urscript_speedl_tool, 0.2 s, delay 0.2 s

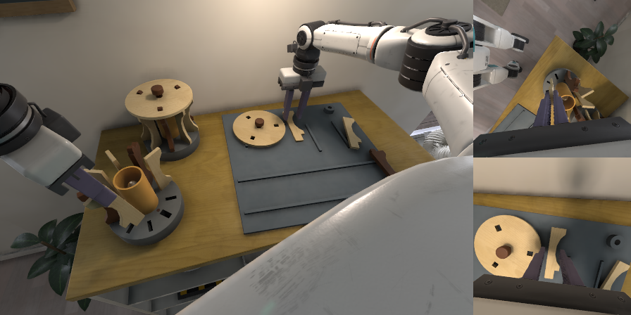R 195 484 599, 0 100 0, 99 0 15, 37. L -225 320 184, 6 99 12, -86 -1 51, 7. Base. Head -32 50. Camera 534, 0 77 64, 100 0 0

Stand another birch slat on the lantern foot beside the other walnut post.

speedl(in_tool([0.000, 0.000, 0.000, 0.00, 0.00, 0.00]), a=5) # right
rq_move(181) # right
speedl(in_tool([0.000, 0.039, 0.036, -0.05, 0.25, -0.46]), a=5) # left
rq_move(255) # left
set_base([0.000, 0.000, 0.00])
set_head([0.00, 0.00])
